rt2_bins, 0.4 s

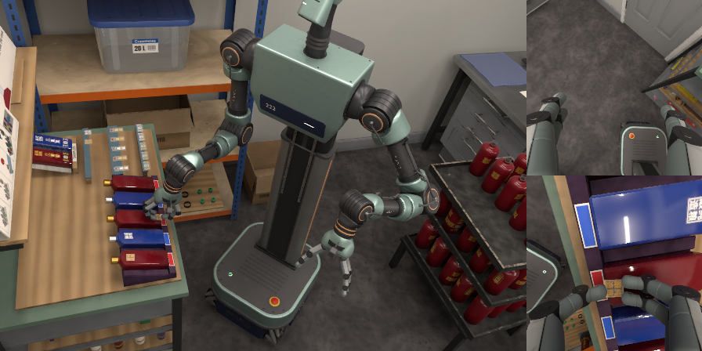R 442 -270 59, 24 -21 -95, 64 -70 32, 17, tips 0 -17 129, 12 17 130, -12 16 130. L 421 311 212, 43 0 -90, 0 -100 0, 126, tips 0 75 145, 12 -74 147, -12 -74 147. Base. Camera 1209 422 1331, -65 -29 -71, -52 85 13

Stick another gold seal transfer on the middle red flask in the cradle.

0 129 127 132 128 128 128 226 128 128 128 128 128 128 128 128 128 128 128 128 128 128 128 0 128 128 128 128 128 128 128 128 128 128 128 128
